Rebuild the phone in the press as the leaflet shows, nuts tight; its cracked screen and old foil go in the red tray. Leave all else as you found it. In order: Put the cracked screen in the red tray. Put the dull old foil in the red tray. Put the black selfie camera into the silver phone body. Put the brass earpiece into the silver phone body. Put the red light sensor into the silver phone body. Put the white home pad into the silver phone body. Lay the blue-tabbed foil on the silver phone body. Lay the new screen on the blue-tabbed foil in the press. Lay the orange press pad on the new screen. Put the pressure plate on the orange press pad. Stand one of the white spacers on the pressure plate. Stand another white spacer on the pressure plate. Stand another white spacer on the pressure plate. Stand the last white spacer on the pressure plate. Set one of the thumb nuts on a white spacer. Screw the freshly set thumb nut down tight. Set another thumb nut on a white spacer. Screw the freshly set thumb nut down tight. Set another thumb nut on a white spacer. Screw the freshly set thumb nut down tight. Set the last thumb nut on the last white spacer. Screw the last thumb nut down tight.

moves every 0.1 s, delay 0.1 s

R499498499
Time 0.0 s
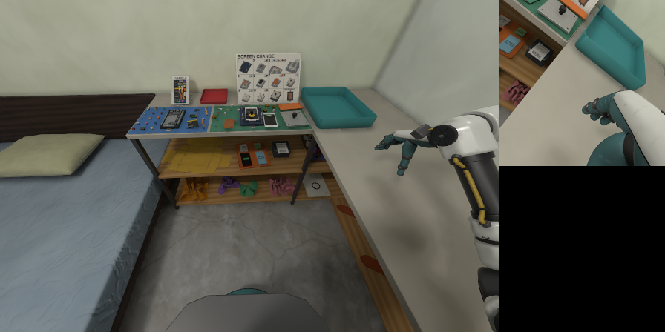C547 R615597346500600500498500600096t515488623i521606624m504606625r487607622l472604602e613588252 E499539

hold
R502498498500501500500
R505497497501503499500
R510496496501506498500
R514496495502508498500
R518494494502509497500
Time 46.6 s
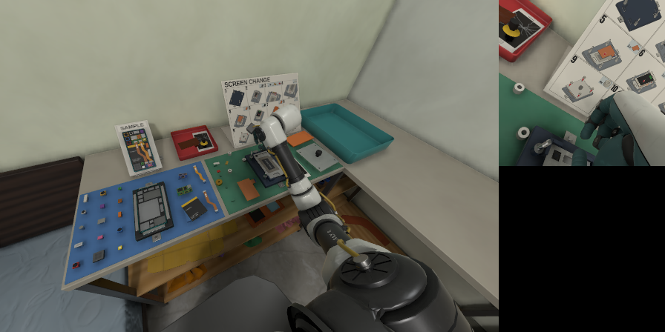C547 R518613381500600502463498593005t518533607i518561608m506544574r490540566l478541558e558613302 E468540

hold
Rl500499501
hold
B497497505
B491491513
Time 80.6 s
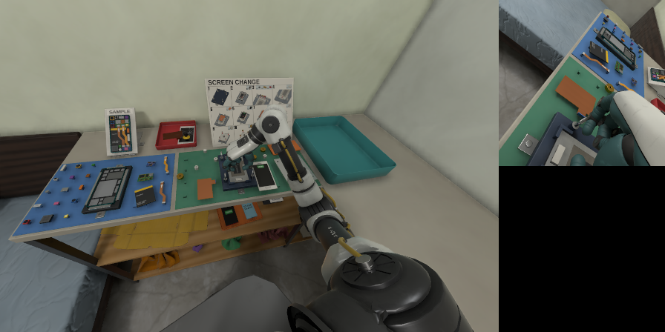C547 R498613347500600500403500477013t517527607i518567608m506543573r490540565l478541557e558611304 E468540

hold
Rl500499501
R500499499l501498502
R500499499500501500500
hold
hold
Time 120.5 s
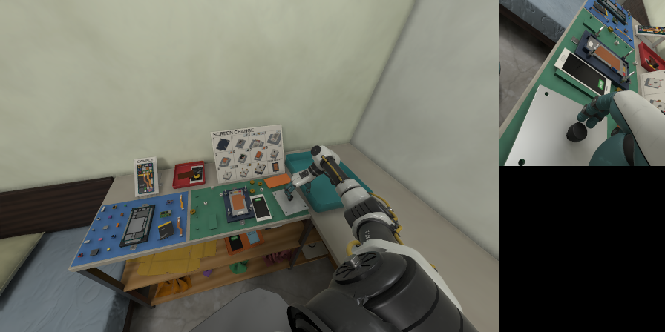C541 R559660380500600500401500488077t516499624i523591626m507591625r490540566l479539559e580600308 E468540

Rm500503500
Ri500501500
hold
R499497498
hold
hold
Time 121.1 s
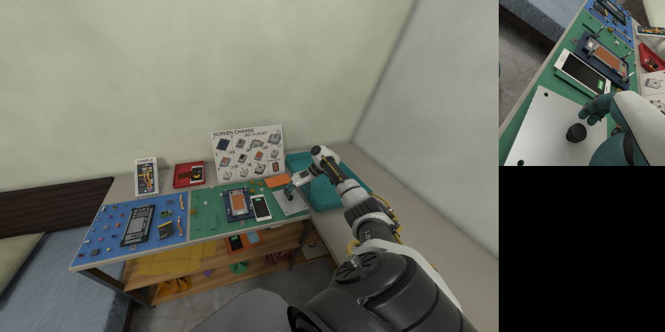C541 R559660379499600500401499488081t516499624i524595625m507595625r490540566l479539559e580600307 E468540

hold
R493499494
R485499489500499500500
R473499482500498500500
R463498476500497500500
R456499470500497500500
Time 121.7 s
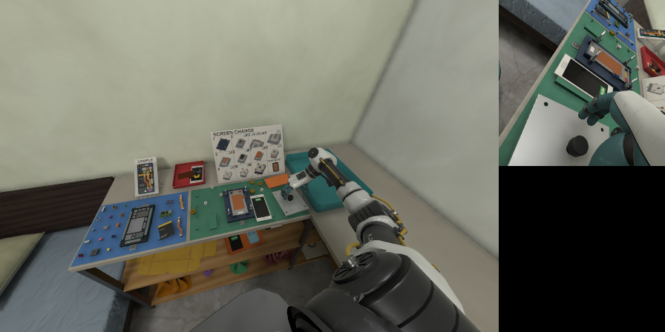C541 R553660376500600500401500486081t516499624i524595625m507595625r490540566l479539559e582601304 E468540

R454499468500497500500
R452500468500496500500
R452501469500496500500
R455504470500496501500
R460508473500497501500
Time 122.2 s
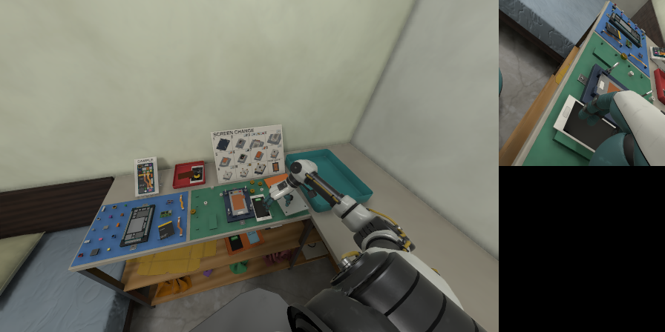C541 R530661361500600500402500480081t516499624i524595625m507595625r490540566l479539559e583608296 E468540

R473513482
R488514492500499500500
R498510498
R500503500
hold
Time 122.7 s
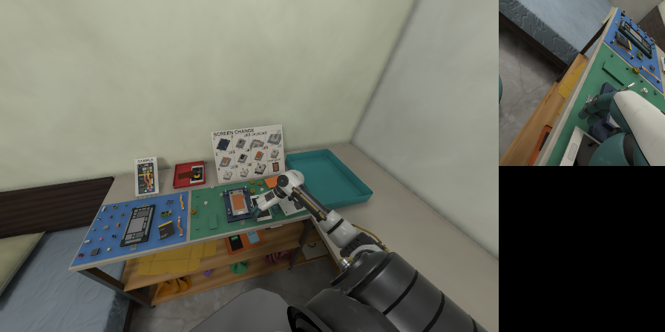C541 R519667353500600500403500477081t516499624i524595625m507595625r490540566l479539559e576617291 E468540

hold
R500501500
R501504501
R501506501
R500506500
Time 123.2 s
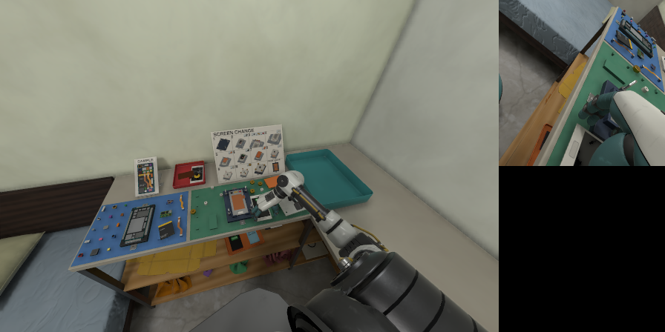C541 R519668354500600500403500477081t516499624i524595625m507595625r490540566l479539559e576618291 E468540

R503503500
R506500501
R508498502
R508499501
R508499501
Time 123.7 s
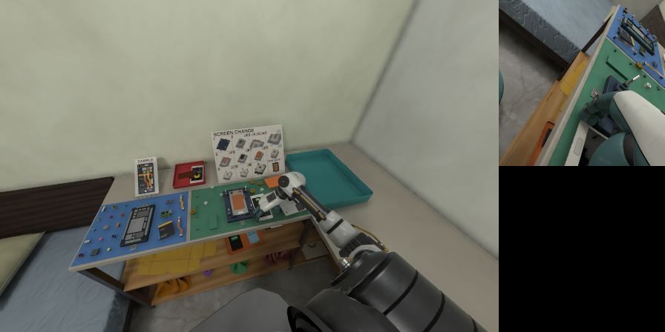C541 R521670355500600500403500477081t516499624i524595625m507595625r490540566l479539559e576617291 E468540

R507499502
R503498507
R498498511
R495498515
R494498517
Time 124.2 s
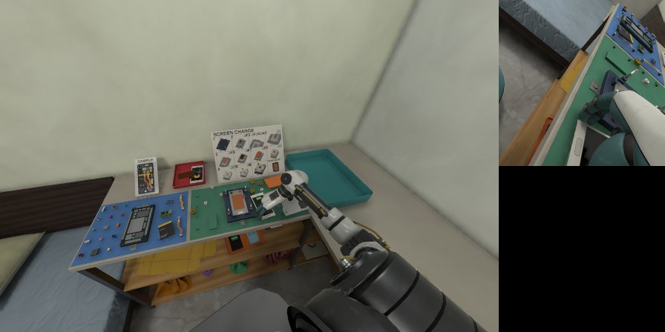C541 R524670357499600500403499477081t516499624i524595625m507595625r490540566l479539559e576616293 E468540

R494498518
R495499518
R495499518
R495498517
R495498517
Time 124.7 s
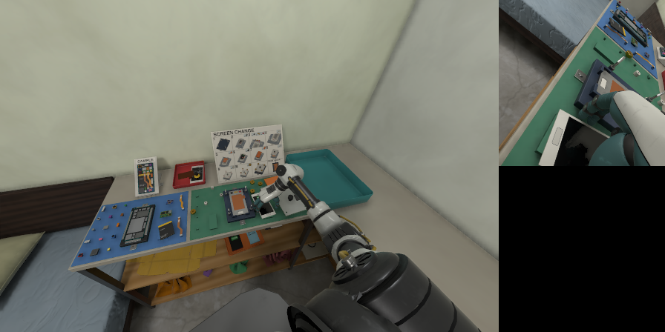C541 R522670367499600500403499477081t516499624i524595625m507595625r490540566l479539559e566617299 E468540

R496498517
R498498513
R501498508
R502498503
hold
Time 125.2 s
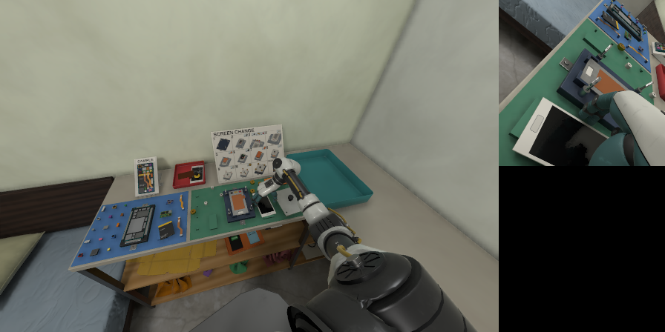C541 R521670374499600500403499477081t516499624i524595625m507595625r490540566l479539559e558616306 E468540

hold
hold
R498498500500498500500
R497498501500497501500
R497499502500496501500
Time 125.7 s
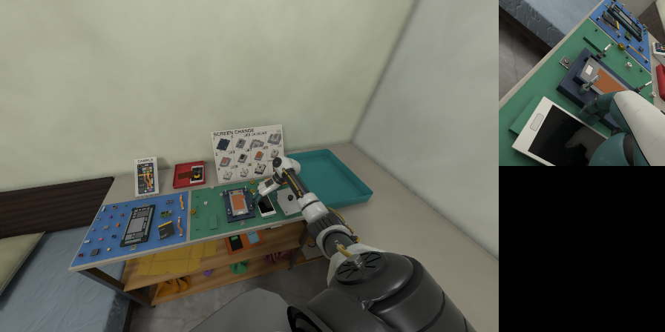C541 R520670375499600500403499475081t516499624i524595625m507595625r490540566l479539559e557616306 E468540

R498500501
R499499500500498500500
R500498499
R500498499500500500500
hold
Rt499507500i500494500m500495500
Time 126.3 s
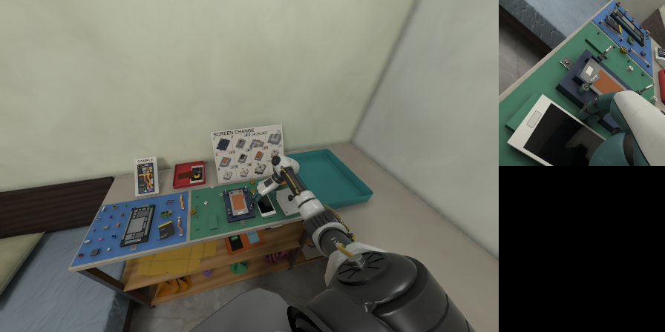C541 R520670376498600500404498472081t516499624i524595625m507595625r490540566l479539559e554615308 E468540

hold
Ri500494500m500495500
Rt500506500i500494500m500495500
Rt500501500i500494500m500495500
Ri500499500m500499500
Rt500506501i500498501m500499500
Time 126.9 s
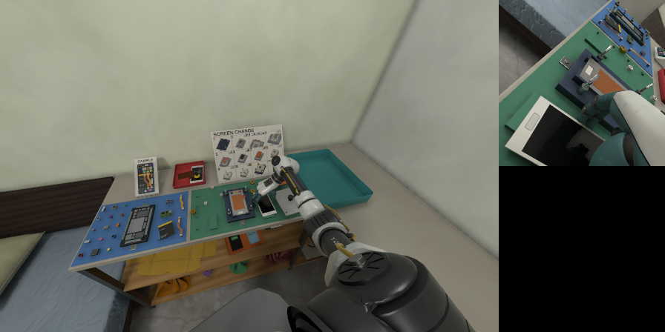C541 R520670376498600500404498472069t515505624i524588625m507589625r490540566l479539559e554615308 E468540

Rt501511501i500498501m500499500r500500497l500500498
Ri500496500
Rt501508500m500497500l501500497
Rr500500497l501501497
hold
Rr500500497l500500498
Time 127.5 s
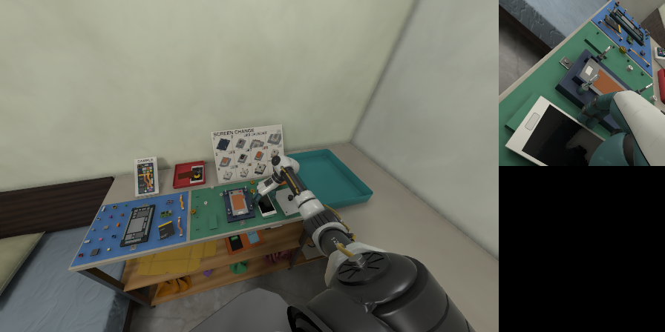C541 R520670376498600500404498472067t515506625i524588625m507589626r491540562l479539556e554615309 E468540

R500498498r500500497l500500498
R500494498
R500487499
R500475499t500507500i499495500m500496499r499501499l500501499
R499463499t500507500
R495453498t500506499i500496500m500496499l500501499
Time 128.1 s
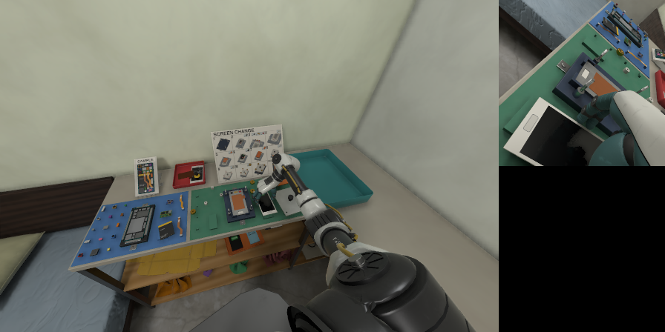C541 R520666376499600500404498472061t515510625i524585625m507587625r490540559l479540553e556614308 E468540

R488449498t500506499i500496500m500496500r500501499l500501499
R482461498500501500500t500503500i501495500m500495501r500499508l500498507
R486482498t500503500i500495500
Rt500503500i500495500m500495500
R500499499t500503500i500495500m500495500
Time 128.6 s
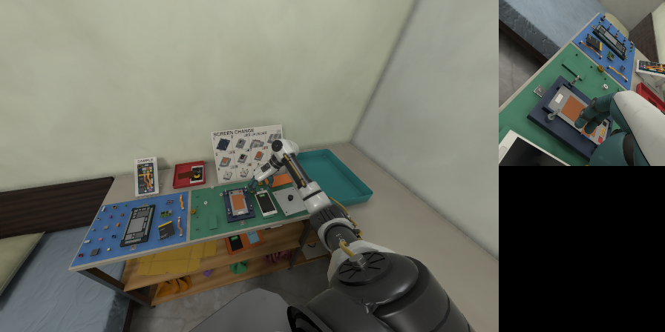C541 R515647376499600500404499473047t515517624i524579625m507580625r490540564l478539558e558611310 E468540

R500498499t500503500i500495500m500495500
Rt500503500i500495500m500495500
R499498498i500495500m500495500
Rt500503500i500496500m500495500
Rt500498500i500496500m500495500
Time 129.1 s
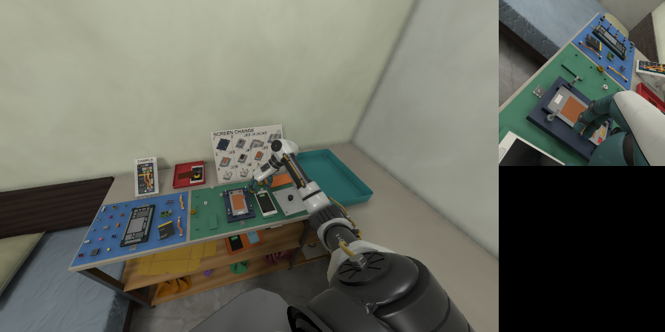C541 R514647376499600500404499473035t515522624i524571625m507573625r490540566l478539560e558611310 E468540

Ri500496500m500495500
Ri500496500m500495500
Ri500495500m500495500
Ri500495500m500495500
Ri500495500m500495500
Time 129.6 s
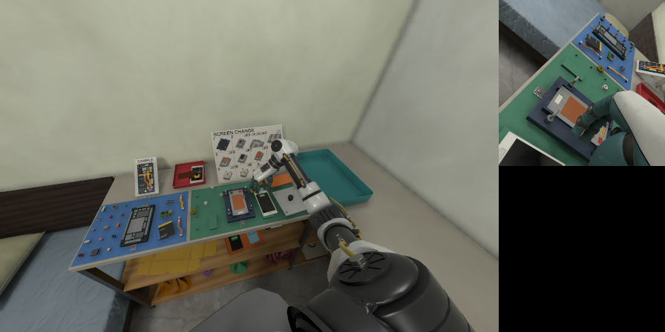C541 R514647376499600500404498473030t515520624i524565625m507565625r490540566l478539560e558611310 E468540

Ri500495500m500495500
Ri500495500m500495500
Ri500495500m500495500
Ri500495500m500495500
Ri500495500m500495500
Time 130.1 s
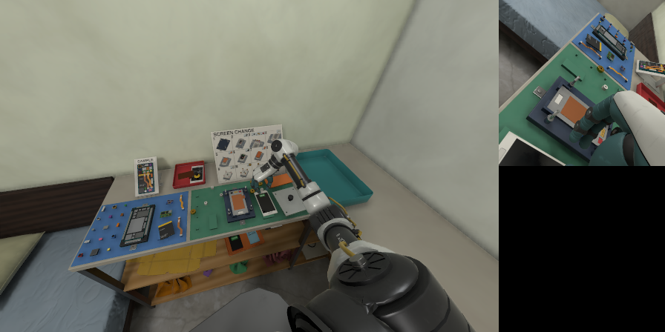C541 R514647376499600500404499473023t515520624i524557625m507558625r490540566l478539560e558611310 E468540

Ri500495500m500494500
Rt500505500i500499499m500498499
Rt500511499i499497498m499497498r500501498l501501498
Rt500507500i500499500m500499500r500501500l501500500
Rt500506501i500499501r500500501
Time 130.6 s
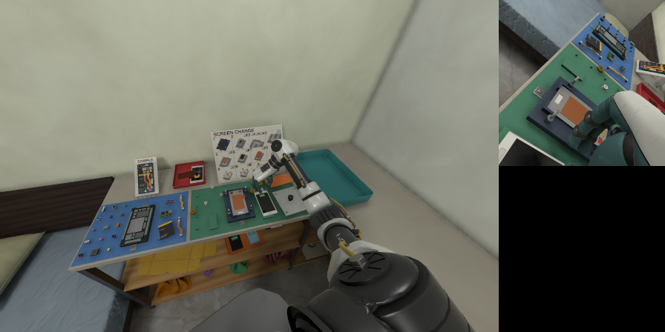C541 R514647376499600500404499473013t515524624i523552625m506552625r490540566l478539559e558611310 E468540

Rt500504501l500500501
Rt500506500i500499500
R500499499t500503500i500506500m500509500
R502506499t500489500i501521500m500522500
R505514499t500476500i502530500m500528500
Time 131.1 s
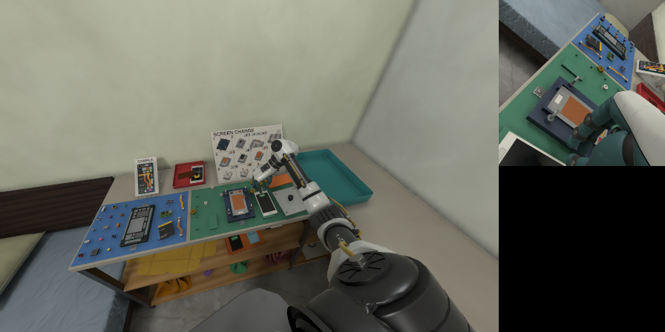C541 R514647376499600500404499473004t515532624i523551625m507552625r490540566l479539560e558611310 E468540

R509527499t500468500i501534501m500536500
R512536500500499500500i499527500
R512535499
R508524499i499507499
R504512499
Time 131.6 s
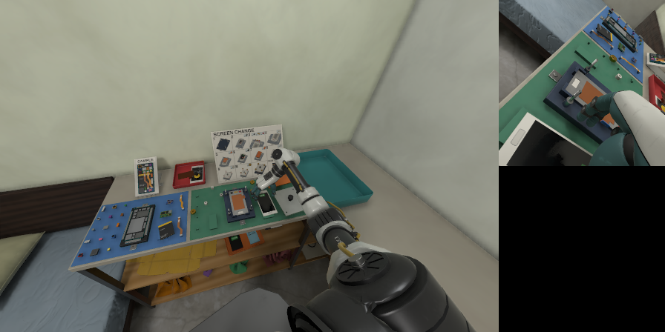C541 R519662376498600499404498472078t515500625i524593626m507594626r490540567l479539560e557613309 E468540

hold
hold
hold
R500505499
R500511499
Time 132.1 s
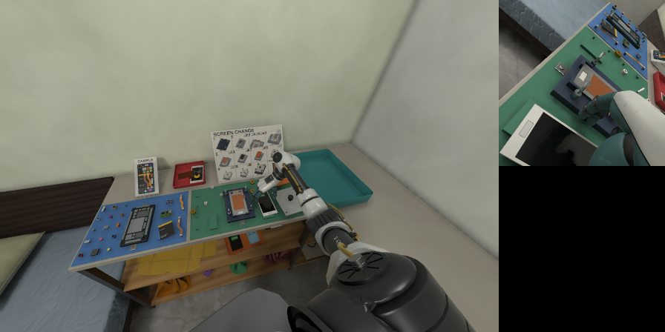C541 R520665376499600500404498472081t515499625i524595626m507595625r490540566l479539560e556614309 E468540

R500514499
R499511499
R499506499
R500501499501500499500
hold
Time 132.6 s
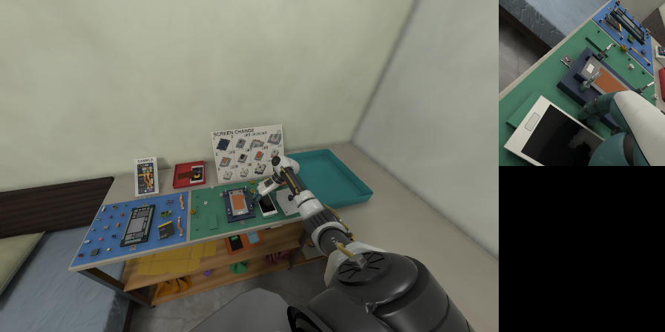C541 R520671376499600499404498472081t515499625i524595626m507595625r490540567l479539560e554614309 E468540

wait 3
Rm499500500
hold
R500499499
R500499499
hold
R500499499500500500500
Rt500504500i500496500m500495500
hold
Rt500504500
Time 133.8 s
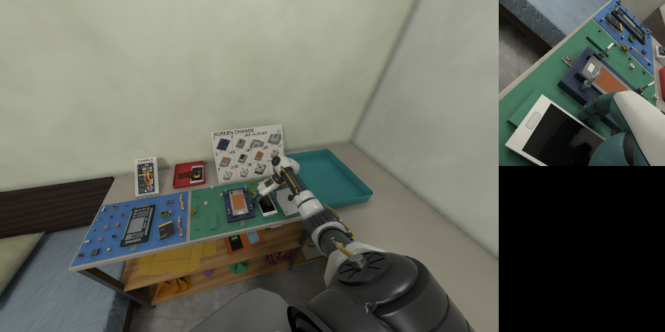C541 R521671377499600500404499472080t515499624i524593626m506594625r490540567l479539560e554614309 E468540

Rt500505500i500496500m500495500
Rm500495500
Rt500505500i500496500m500495500
Rt500505500i500496500m500495500
Rt500505500i500501500m500495500
Rt499500500m500499500
Rt500505500i500499500m500498500r500500499
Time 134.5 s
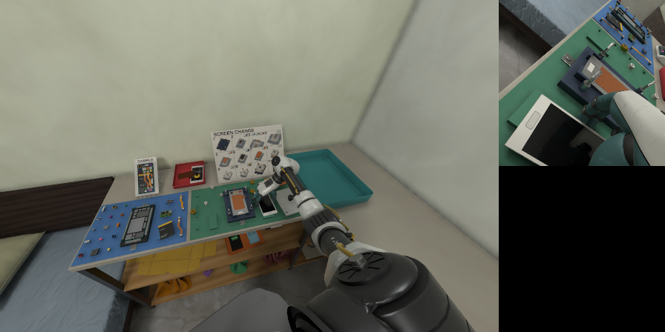C541 R521671377499600500404499472070t515504624i524589626m506588625r490540567l479539560e554614309 E468540

Rt500509500i500496500m500497500r500500497l500500497
Rl501500497
Ri500496500m500495500r500500497
Rr500500497l501501497
Rr500500497
hold
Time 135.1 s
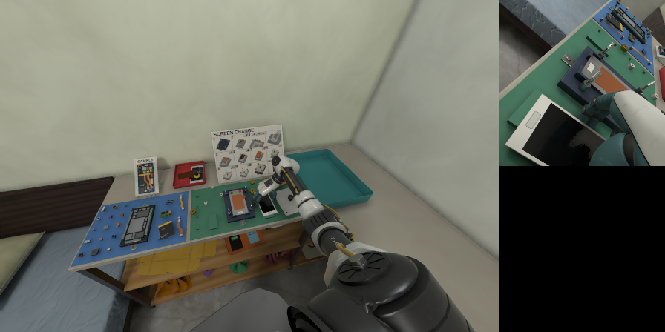C541 R521671377499600500404499472069t515505624i524588625m506588625r490540562l479540556e554614309 E468540

Rr500500497l500500498
R500496498
R500492498
R500481499r500501499l500501499
R499468499
R497457499
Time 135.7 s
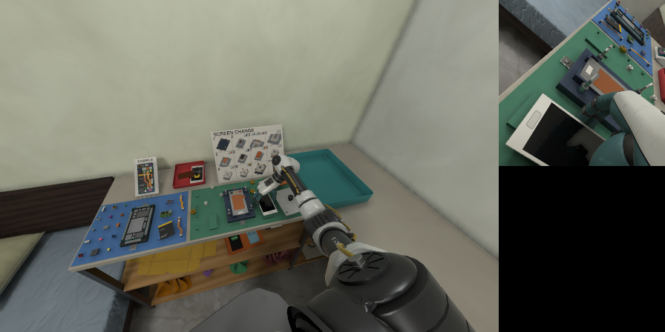C541 R521669376499600500404499472068t515505624i524588625m506588625r490540559l479540553e555614308 E468540

R493450498r500501499
R482452498500501500500
R466460497
R452475495499502500500
R446487495500503500500
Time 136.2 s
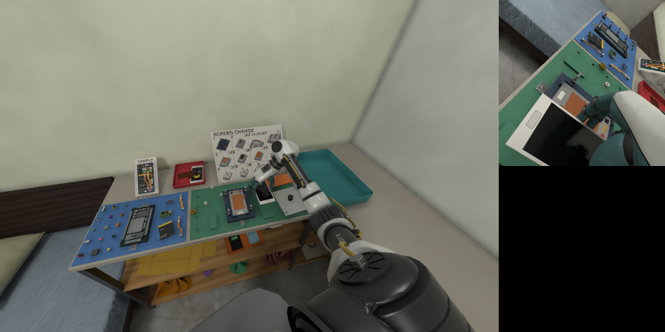C541 R513647376499600500404499473068t515505624i524588625m506588625r490542558l479541552e556612311 E468540

R447501495500503500500
R450514496500502500500
R463528497
R480539497
R493540498
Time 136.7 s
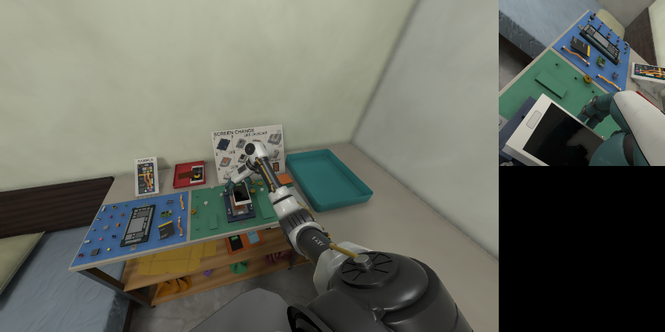C541 R489650375499600499403499476068t515505624i524588625m506588625r490542558l479541552e535617310 E468540

R499531498
R500517499501501500500
R500506499
hold
hold
